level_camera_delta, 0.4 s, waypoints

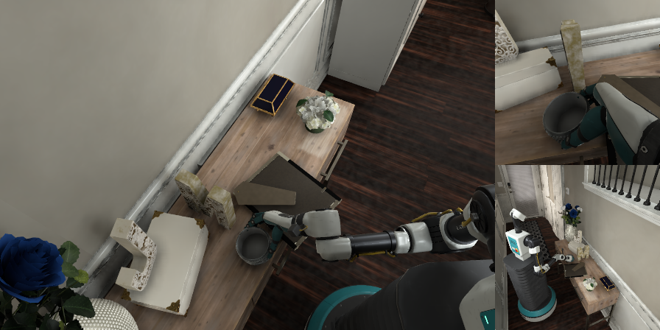R -19 959 315, -55 73 -40, -58 1 82, 90, tips 14 -8 124, 21 98 126, 4 97 126, -13 95 122, -28 96 106. Base. Camera 1798, -5 86 52, 100 6 0

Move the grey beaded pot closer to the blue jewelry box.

R501481501500500500484t502515503i500485501m500495500r500496500l500496502 B500500500
